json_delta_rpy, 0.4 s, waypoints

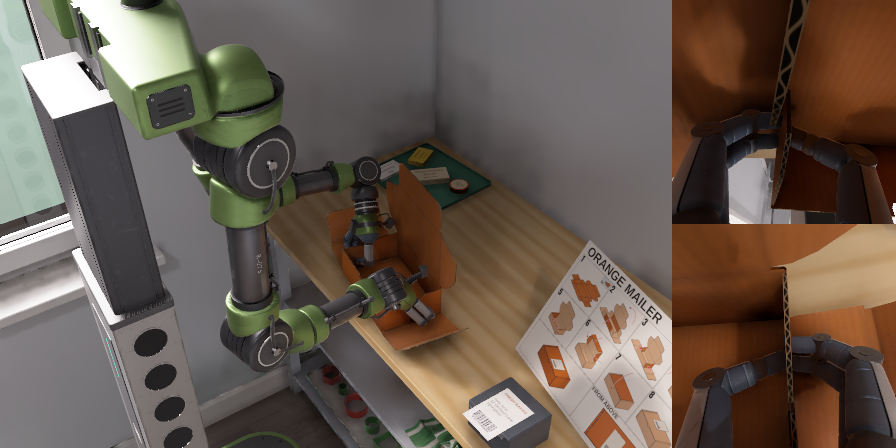R 505 -106 14, 58 -9 -81, -14 -99 1, 0, tips 0 -3 123, 12 12 130, -12 11 132. L 463 129 19, -25 4 -97, -12 -99 -1, 0, tips 0 5 126, 12 -9 131, -12 -11 130. Base. Camera -287 -1188 1296, 37 70 -60, 86 -51 -6

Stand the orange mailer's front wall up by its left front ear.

{"right": {"position": {"x": 17.4, "y": -2.0, "z": -7.4}, "rotation": {"roll": 0.8, "pitch": 0.9, "yaw": 8.9}, "thumb": {"thumb_x": 0.0, "thumb_y": 10.8, "thumb_z": -6.4}, "index": {"index_x": 0.0, "index_y": -18.2, "index_z": -8.4}, "middle": {"middle_x": 0.0, "middle_y": -18.0, "middle_z": -11.7}}, "left": {"position": {"x": -16.5, "y": -13.4, "z": -5.2}, "rotation": {"roll": -0.6, "pitch": 0.0, "yaw": 8.4}, "thumb": {"thumb_x": 0.0, "thumb_y": -13.8, "thumb_z": -9.1}, "index": {"index_x": 0.0, "index_y": 14.5, "index_z": -10.0}, "middle": {"middle_x": 0.0, "middle_y": 17.7, "middle_z": -9.4}}}
